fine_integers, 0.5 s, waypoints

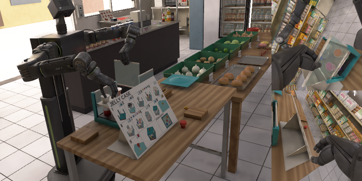R 575 -419 293, 0 0 -100, 90 43 0, 20, tips 12 23 104, 18 56 105, 4 56 106, -10 56 102, -24 57 92. L 489 -9 326, 20 -11 -97, 47 88 0, 0, tips 13 -34 105, 18 -48 105, 3 -45 105, -10 -42 102, -24 -43 92. Base. Camera 1144 -1417 763, -37 85 -37, 93 37 -8
57463,-41884,29339,-16774,-26542,61,2043,1235,2284,10416,1791,5580,10536,355,5594,10555,-1018,5553,10222,-2357,5731,9219,48861,-866,32594,7017,28272,-858,0,1290,-3360,10465,1764,-4755,10548,332,-4464,10538,-1030,-4158,10237,-2358,-4251,9213,0,0,0

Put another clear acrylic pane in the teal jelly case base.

57452,-41867,29353,-16775,-26543,63,2038,1224,2296,10415,1788,5605,10535,357,5587,10558,-1012,5547,10244,-2353,5748,9221,48487,-1405,23396,7016,28273,-855,0,1267,-4306,10141,1728,-4173,10345,363,-4289,10420,-1051,-4072,10140,-2350,-4248,9213,3,20,0
